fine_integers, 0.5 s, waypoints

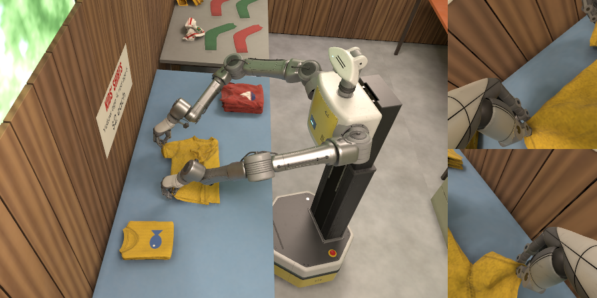R 787 -312 58, 0 0 -100, 99 14 0, 0, tips 20 56 129, 27 62 136, 4 58 135, -12 53 131. L 791 -9 45, 0 0 -100, -94 34 0, 0, tips 17 -42 134, 26 -56 136, 6 -53 135, -12 -51 131. Base. Camera 877 1109 1590, -19 -64 -74, -97 23 4
78729,-31195,5752,-20520,-23743,-6,0,1987,5572,12880,2662,6186,13633,431,5836,13484,-1155,5324,13146,79085,-857,4458,18070,-25687,-42,0,1715,-4228,13441,2569,-5572,13617,557,-5348,13505,-1151,-5143,13128,0,0,0

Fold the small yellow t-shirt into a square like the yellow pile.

75280,-30837,9193,-20205,-24381,-524,0,2286,8366,10981,1944,3303,12206,524,4596,12822,-1156,5316,13147,77696,-564,6004,18037,-25968,474,0,2415,-8827,10644,1805,-2721,12097,535,-4040,12699,-1151,-5168,13169,4,12,3
